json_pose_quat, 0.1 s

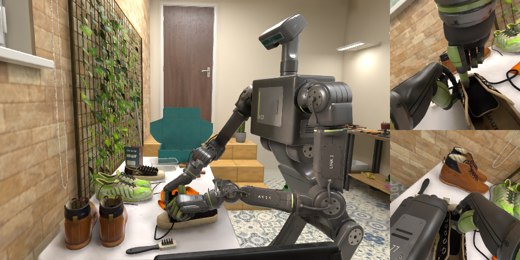R 470 -6 56, 7 26 -96, 97 -24 0, 5, tips 15 32 125, 15 61 126, 6 43 74, -10 40 66, -22 39 60. L 478 27 42, 49 -28 -83, -85 4 -52, 0, tips 18 -39 107, 20 -52 109, 6 -45 63, -10 -43 56, -22 -42 51. Base. Camera 643 811 467, -29 -95 -13, -96 29 2
{"right": {"position": [0.470, -0.006, 0.056], "rotation": [0.081, -0.781, -0.610, -0.107], "gripper": 0.005, "thumb": [0.015, 0.032, 0.125], "index": [0.015, 0.061, 0.126], "middle": [0.006, 0.043, 0.074], "ring": [-0.010, 0.040, 0.066], "little": [-0.022, 0.039, 0.060]}, "left": {"position": [0.478, 0.027, 0.042], "rotation": [0.094, -0.633, 0.716, -0.279], "gripper": 0.000, "thumb": [0.018, -0.039, 0.107], "index": [0.020, -0.052, 0.109], "middle": [0.006, -0.045, 0.063], "ring": [-0.010, -0.043, 0.056], "little": [-0.022, -0.042, 0.051]}, "base": [0.000, 0.000, 0.000]}

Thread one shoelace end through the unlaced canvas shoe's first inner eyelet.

{"right": {"position": [0.470, -0.006, 0.057], "thumb": [0.015, 0.033, 0.125], "little": [-0.021, 0.039, 0.060]}, "left": {"rotation": [0.094, -0.633, 0.717, -0.278], "thumb": [0.018, -0.046, 0.103], "index": [0.020, -0.045, 0.104], "little": [-0.021, -0.042, 0.051]}}
